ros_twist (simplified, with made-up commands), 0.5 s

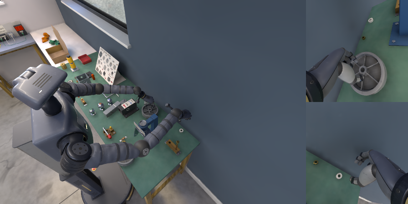R 757 -133 202, 7 2 -100, 98 17 7, 47, tips 15 16 124, 23 77 125, 6 78 125, -10 40 66, -21 39 60. L 636 183 85, 0 0 -100, -82 58 0, 28, tips 15 -17 125, 15 -76 126, 6 -44 74, -10 -40 66, -22 -39 59. Base. Camera 235 -603 1178, 32 57 -76, 86 -50 -2

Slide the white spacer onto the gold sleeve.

right_twist: {linear: {x: 0.000, y: 0.000, z: -0.030}, angular: {x: 0.00, y: 0.00, z: 0.00}}
right_gripper: {position: 0.047}
right_thumb: {thumb_x: 0.000, thumb_y: 0.000, thumb_z: 0.000}
right_index: {index_x: 0.000, index_y: 0.000, index_z: 0.000}
right_middle: {middle_x: 0.000, middle_y: 0.000, middle_z: 0.000}
right_ring: {ring_x: 0.000, ring_y: 0.000, ring_z: 0.000}
right_little: {little_x: 0.000, little_y: 0.000, little_z: 0.000}
left_twist: {linear: {x: 0.000, y: 0.000, z: 0.001}, angular: {x: 0.00, y: 0.00, z: 0.00}}
left_gripper: {position: 0.028}
left_thumb: {thumb_x: 0.000, thumb_y: 0.000, thumb_z: 0.000}
left_index: {index_x: 0.000, index_y: 0.000, index_z: 0.000}
left_middle: {middle_x: 0.000, middle_y: 0.000, middle_z: 0.000}
left_ring: {ring_x: 0.000, ring_y: 0.000, ring_z: 0.000}
left_little: {little_x: 0.000, little_y: 0.000, little_z: 0.000}
cmd_vel: {linear: {x: 0.000, y: 0.000}, angular: {z: 0.000}}
